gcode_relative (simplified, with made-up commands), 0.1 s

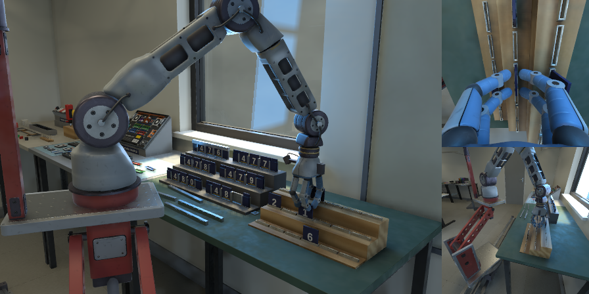R 219 -576 95, 1 1 -100, 43 -90 0, 12, tips 18 -14 146, 18 14 146, -18 14 146, -18 -14 146. Base. Camera -746 -1 516, 93 -29 -22, -30 -95 0

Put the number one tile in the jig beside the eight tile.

G91 G1 X-0.5 Y0.9 Z-1.3
